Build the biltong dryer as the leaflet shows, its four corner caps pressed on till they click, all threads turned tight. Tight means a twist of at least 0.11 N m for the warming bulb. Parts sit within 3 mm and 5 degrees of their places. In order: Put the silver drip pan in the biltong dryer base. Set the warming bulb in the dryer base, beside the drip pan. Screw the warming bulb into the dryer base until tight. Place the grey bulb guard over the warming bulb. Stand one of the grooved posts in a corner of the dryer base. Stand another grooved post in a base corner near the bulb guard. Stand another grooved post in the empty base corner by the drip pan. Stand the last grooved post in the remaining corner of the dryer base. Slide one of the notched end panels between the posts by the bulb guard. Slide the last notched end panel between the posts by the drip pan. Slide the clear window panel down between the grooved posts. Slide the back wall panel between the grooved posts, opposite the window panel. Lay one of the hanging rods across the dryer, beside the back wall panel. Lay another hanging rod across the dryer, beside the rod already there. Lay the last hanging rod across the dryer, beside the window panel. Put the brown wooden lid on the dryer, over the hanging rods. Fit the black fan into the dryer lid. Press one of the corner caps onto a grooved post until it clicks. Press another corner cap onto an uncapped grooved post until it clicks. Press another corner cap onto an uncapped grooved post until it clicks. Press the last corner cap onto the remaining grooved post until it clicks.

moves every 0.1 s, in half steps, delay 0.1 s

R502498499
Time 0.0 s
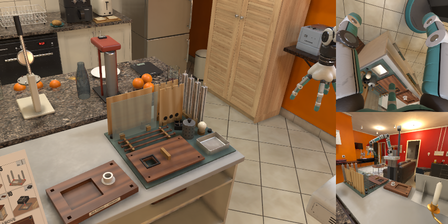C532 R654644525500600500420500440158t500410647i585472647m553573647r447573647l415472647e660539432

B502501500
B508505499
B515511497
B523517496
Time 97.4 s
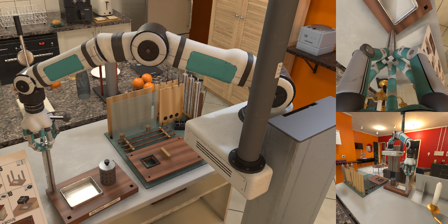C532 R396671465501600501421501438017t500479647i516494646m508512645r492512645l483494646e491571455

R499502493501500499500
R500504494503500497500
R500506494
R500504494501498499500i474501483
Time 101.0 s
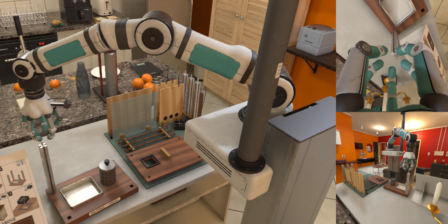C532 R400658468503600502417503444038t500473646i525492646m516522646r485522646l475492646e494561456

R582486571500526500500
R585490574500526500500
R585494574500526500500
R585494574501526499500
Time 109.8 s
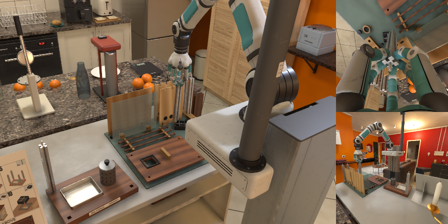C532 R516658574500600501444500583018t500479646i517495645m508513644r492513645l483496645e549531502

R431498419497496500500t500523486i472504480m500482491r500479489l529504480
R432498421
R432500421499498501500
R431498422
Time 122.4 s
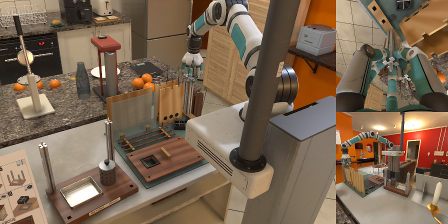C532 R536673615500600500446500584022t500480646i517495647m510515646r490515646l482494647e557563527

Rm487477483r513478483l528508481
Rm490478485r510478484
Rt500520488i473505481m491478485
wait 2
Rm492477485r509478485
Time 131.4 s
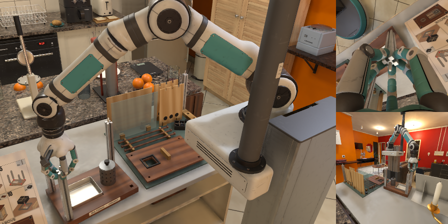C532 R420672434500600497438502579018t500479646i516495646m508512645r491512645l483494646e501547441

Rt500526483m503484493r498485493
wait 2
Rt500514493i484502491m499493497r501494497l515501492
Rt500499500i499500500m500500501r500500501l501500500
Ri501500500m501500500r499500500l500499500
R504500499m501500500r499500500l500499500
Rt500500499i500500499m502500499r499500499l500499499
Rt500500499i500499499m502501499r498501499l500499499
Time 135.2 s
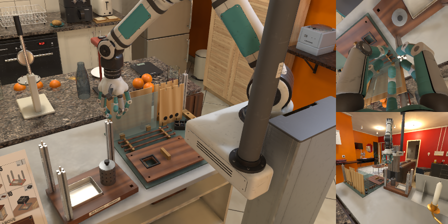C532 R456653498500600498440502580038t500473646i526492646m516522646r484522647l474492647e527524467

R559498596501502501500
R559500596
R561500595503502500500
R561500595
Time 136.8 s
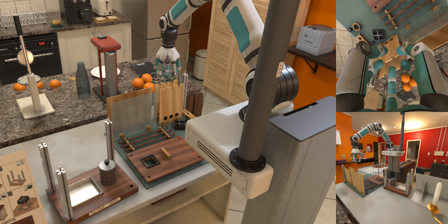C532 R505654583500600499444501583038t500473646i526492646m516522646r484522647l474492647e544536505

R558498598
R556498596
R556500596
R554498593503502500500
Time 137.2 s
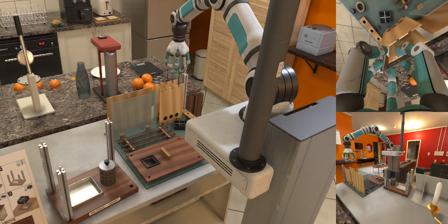C532 R517654604500600500445500583038t500473646i526492646m516522646r484522647l474492647e549547516

R549498589
R544498578
R534498562
R524496541
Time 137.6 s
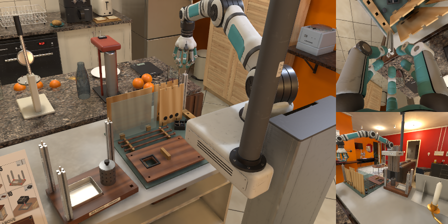C532 R527654623500600500446500584038t500473646i526492646m516522646r484522647l474492647e553564526

R513498518
hold
R499498496500502500500
hold
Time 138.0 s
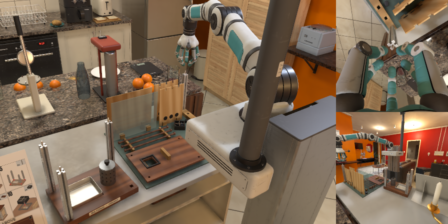C532 R529654627500600501446499584038t500473646i526492646m516522646r484522647l474492647e554573529

hold
R500520497
R500542494
R499562493500498500500
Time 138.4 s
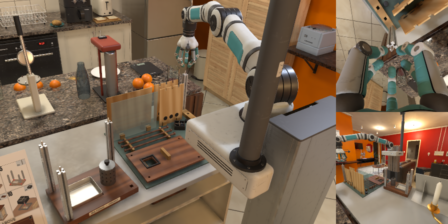C532 R529658627500600500446500584038t500473646i526492646m516522646r484522647l474492647e554574530

R497566494
R500560494
R501544496
R503522497
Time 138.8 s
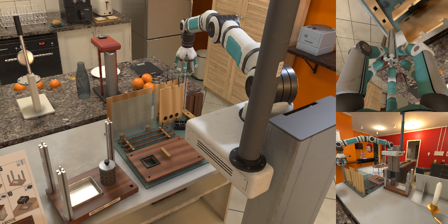C532 R528671627500600500446500584038t500473646i526492646m516522646r484522647l474492647e553580531

hold
hold
Rt500501500i499500500m499499500r501498500l502501500
Rt500505500i496501500m497497500r503496500l505502500
Rr503496500l505502500
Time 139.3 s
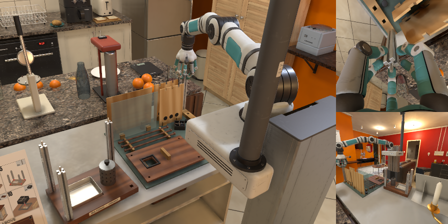C532 R528673627500600500446500584037t500474646i525492646m516521646r485521647l475492647e553582531

Rt500505500i495501500m497496500r503496500l506502500
Rt500505500i495501500m497496500r503495500l506502500
Rt500505500i495501500m497496500r504495500l506502500
Rt500499500i495502500m497496500r501499499l506502499
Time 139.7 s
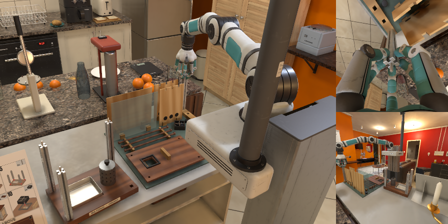C532 R528673627500600500446500584026t500480647i520493647m512518647r488517647l481494647e553582531

Rt500502499i498501499m499498499r502497498l504501498
Rt500510495i488504493m493490493r508488492l514504492
Rt500518490i478507485m488482486r514479485l524507484
Rt500522487i472509480m484477481r517474480l530509479
Rm487478484r514475482l529508479
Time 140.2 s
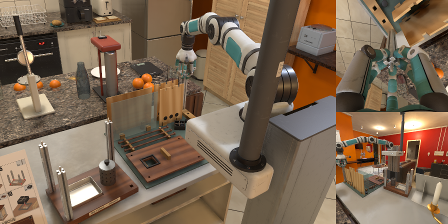C532 R528673627500600500446500584020t500481646i518494646m509515645r491515646l483495647e553582531

Rm490479485r511476483
Ri473508481m491479486r510476483
Rr509476483l529507480
hold
Rm492479486r509475483l529504480
hold
Rm493479486r508475484l529503480
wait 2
Rt500522487i472509480m494479487r507475484
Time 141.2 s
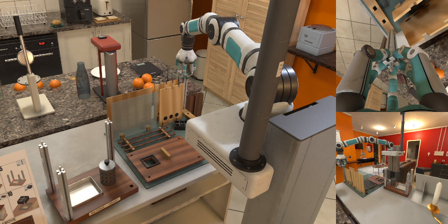C532 R528673627500600500446500584018t500481646i518494646m508514644r493514645l484497646e553582531

hold
R500496494t500522486r506475484
hold
Rm495479488r505475485l530503479
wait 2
R501474496m496479488r504475485l530502479
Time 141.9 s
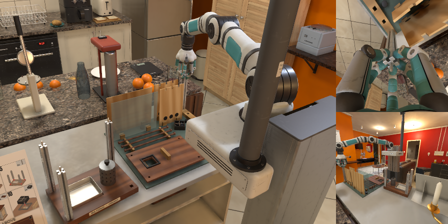C532 R528673626500600500446500584018t500480646i518494646m508514644r492514645l484496646e553582531

R503450492
R511444480t500523486i472510479m497480489r504476486
R521454465
R530466448500498500500
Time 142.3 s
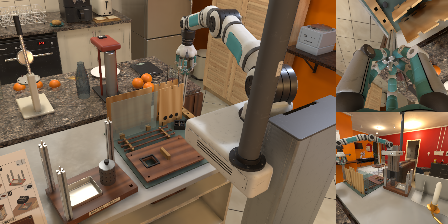C532 R529665625500600500446500584018t500480647i518494646m508513644r492513645l484496646e554573529

R533476434i472507480m498480490r502476487
R528482415
R519482400
R504482391499498499500
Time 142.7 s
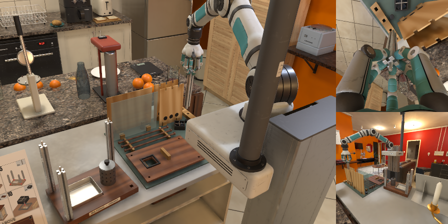C532 R535660611500600501445499583018t500480647i517496645m508513644r492513645l484496646e557552521

R492486390t500524485i472506480m499481490r502477487
R482488391
R478490392500498500500m500481491r501477488
R472490392
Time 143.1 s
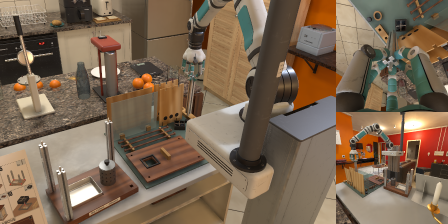C532 R534658588500600501444499583018t500480647i517496645m508513644r492513645l484496646e557534508

R468490394497498500500
R465490397497498500500
R462492400i471505479m501482491r500478488
R459494400
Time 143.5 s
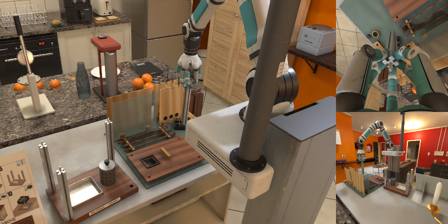C532 R527656565500600501443499582018t500480647i517496645m508513645r492513645l484496646e555524495

R456494400499498501500
R456494400t500525484i471504480m502482492r500478489
R455494401
R454496402500498500500
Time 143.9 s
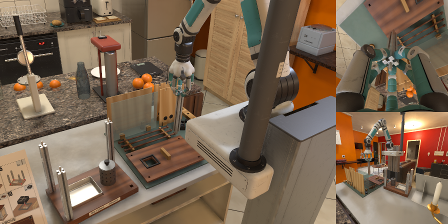C532 R517655544500600501442499581018t500480647i517495645m508513644r492513645l484495646e553518484

R454498402
R451498402497498500500i472503481m503483493r500479490l531502478
R451498402
R451500405499498501500
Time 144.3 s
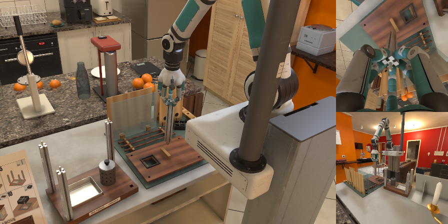C532 R506655523501600501441499581018t500480647i517495645m508513645r492513645l484496646e550514474

R449502407
R446504407499498501500
R444506407
R442510408499498501500t500526483i471502481m503484493r499480490l531501478
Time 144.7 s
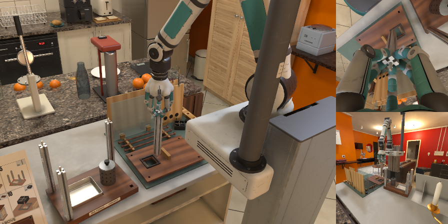C532 R494656502501600502440499580018t500480647i517495645m509513645r492513646l484495646e546513466

R441516412
R439520419
R435526426499498501500
R442526442
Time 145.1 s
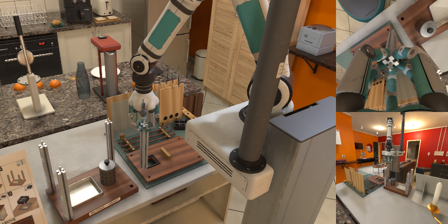C532 R481660483501600502439499579018t500479647i517495645m509513645r492513646l484495646e538516460

R458522460
R476512479i471501481m503485494r499481491l531500478
hold
hold
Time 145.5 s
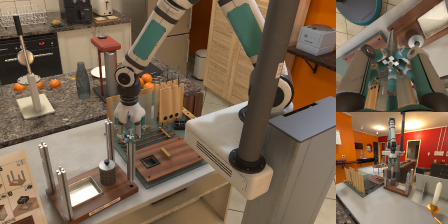C532 R471665474501600502438499579018t500479647i517495645m509513645r492513646l484495646e530520458

R503496500499500501500
hold
R503498497
R506502497
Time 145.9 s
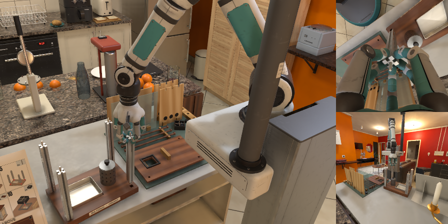C532 R471665474500600501439499579018t500479647i517495645m509513645r492513646l484495646e529520458

R507506496
R507508496
R506506494
R504506496
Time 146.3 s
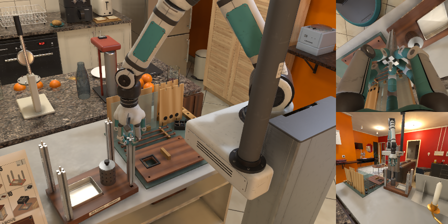C532 R471667473500600501438500579018t500479647i517495645m509513645r492513646l484495646e529521458

R504508499
R503508500
R503508500
R501508501499500499500
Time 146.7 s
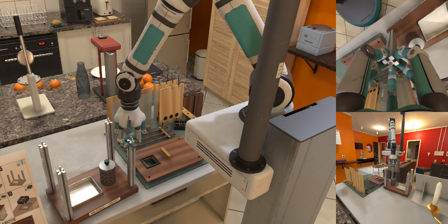C532 R472669472500600501438499579018t500479647i517495645m509513645r492513646l484495646e527522458

R501506504
R501504504497500500500t500527482m503486495l531499478
R501504504497500500500
R501504504497500500500
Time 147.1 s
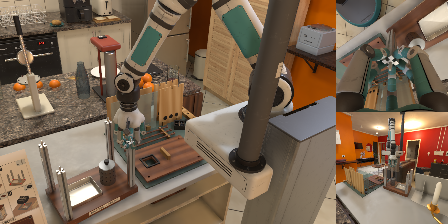C532 R471671473501600500438501579018t500479647i517495645m509513645r492513646l484495646e525523459

R501504504497500500500
R501504504
R501504504499500499500
R501504501
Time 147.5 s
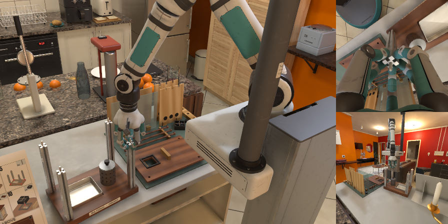C532 R471672474501600498439502579018t500480647i517495645m509513645r492513646l484495646e524524461

hold
R504498499
hold
hold
R504498499
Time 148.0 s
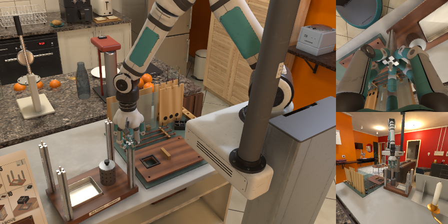C532 R471672474502600497438503579018t500479647i517495645m509513645r492513646l484495646e524525461

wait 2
R504500499t500514492i485502492m500494497r502492496l517501491
Rt500499500i499500500m500499500r500499500l501500500
Ri501500500m501500500r499500500l499500500
Rm501500500r499500500
Rt500500499i500500499m502501500r499501500l500500499
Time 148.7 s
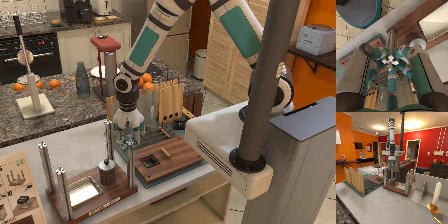C532 R471672474502600498438503579021t500477647i519495646m509514645r492514646l482495647e524524461

Ri500499500r498501500
Rt500496499i504498500m504504500r496504500l496498499
Rt500495500i506497500m506506501r493507500l492496500
Ri506497500m505505501r495506500l492496500
Rt500499500i503499500m503504501l496498500
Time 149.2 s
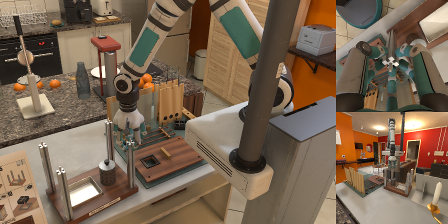C532 R471673474502600497438503579033t500473646i523493646m513518646r487519646l477493646e524525461

Rt500502500i501500501r499501501l499500500
hold
hold
hold
hold
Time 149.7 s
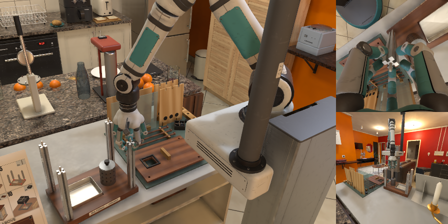C532 R471673474502600497438503579036t500474647i525492647m515521646r485521647l475492646e524525461

hold
R503486500
R504462499
R504448499
R504448499
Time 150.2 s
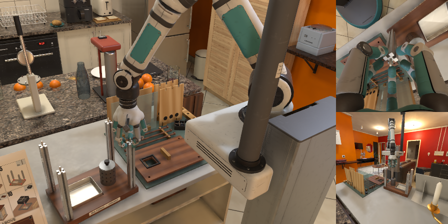C532 R471668474502600498438503579036t500474647i525492647m515521646r485521647l475492646e526523460

R501462499
R500480500
hold
R503498500
